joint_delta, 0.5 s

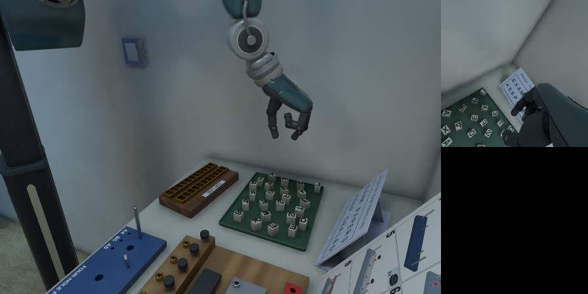R joints -41 142 -31 118 161 24 12, 401 -452 206, 1 14 -99, 78 -62 -8, 15, tips 15 26 125, 15 67 125, 6 44 74, -10 40 66, -21 39 59. Torso joints 832. Base. Camera -39 -849 439, 51 76 -41, 82 -57 -2

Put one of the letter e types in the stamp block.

R576345566435359291354500t500500500i499500500m500500500r500500500l500500501 T499 B500500500
